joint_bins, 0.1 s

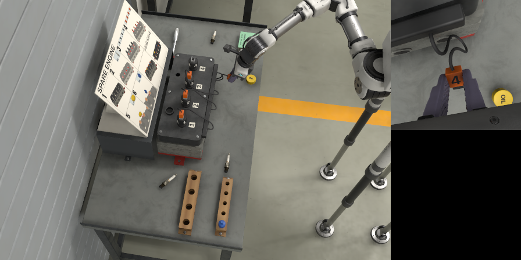R joints 72 102 -99 118 80 -64 53, 734 -108 119, 34 -1 -94, -5 -100 0, 21. Torso joints 638. Base. Camera 704 1016 1681, 8 -48 -87, -99 -16 0

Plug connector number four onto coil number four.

134 126 132 136 104 135 141 0 128 128 128 128
